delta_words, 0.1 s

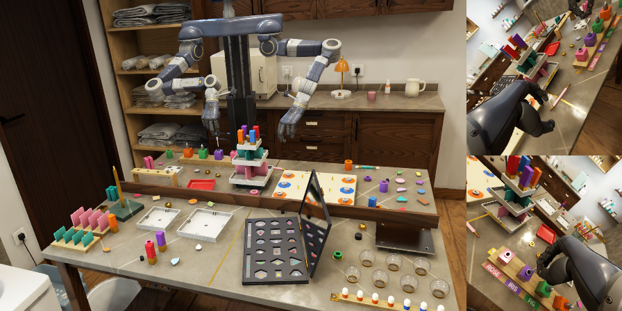R -132 592 1613, 3 100 -1, -18 0 -98, 3, tips 15 36 124, 24 52 126, 6 55 125, -10 43 56, -22 42 51. L 188 619 1546, -4 100 -1, 77 3 64, 42, tips 15 -18 124, 23 -75 125, 6 -75 125, -10 -40 66, -22 -39 60. Base. Camera 752, -4 40 91, 100 9 0

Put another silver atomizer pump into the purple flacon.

R up 1 close 3t501510497i499496498m499494498r500500500l500500500 L open 1t500501500m500500500r500499500l500500500 B500500500
